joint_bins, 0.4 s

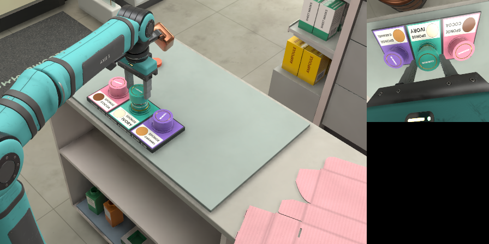R joints -15 -7 107 0 80 15, 567 134 101, 0 0 -100, 0 100 0, 57. Base. Camera -144 -603 1014, 55 44 -72, 64 -77 2

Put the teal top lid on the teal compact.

129 128 129 128 128 127 119 128 128 128
